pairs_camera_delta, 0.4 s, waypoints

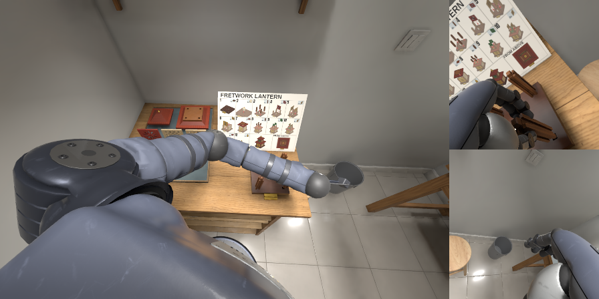R 513 4 282, 0 56 83, 57 -68 46, 96, tips 15 -12 123, 21 106 124, 4 106 125, -13 107 122, -28 104 102. L 272 121 688, 0 56 83, -2 83 -56, 14, tips 15 -33 123, 23 -62 125, 6 -62 125, -10 -43 56, -22 -42 51. Base. Head 35 56. Camera 767, 0 -56 -83

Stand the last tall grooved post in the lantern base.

R: position x=+0 y=-1 z=+0 thumb thumb_x=+0 thumb_y=+0 thumb_z=+0 | L: position x=+0 y=+4 z=+6 rotation rx=-0.5 ry=-0.6 rz=+1.0 grip=-14 thumb thumb_x=+2 thumb_y=-18 thumb_z=-6 index index_x=-1 index_y=+9 index_z=-3 middle middle_x=+0 middle_y=+9 middle_z=-4 ring ring_x=+0 ring_y=+0 ring_z=+0 little little_x=+0 little_y=+0 little_z=+0 | base forward=+0 left=+0 turn_left=+0.0 | head pan=-0.2 tilt=+0.0
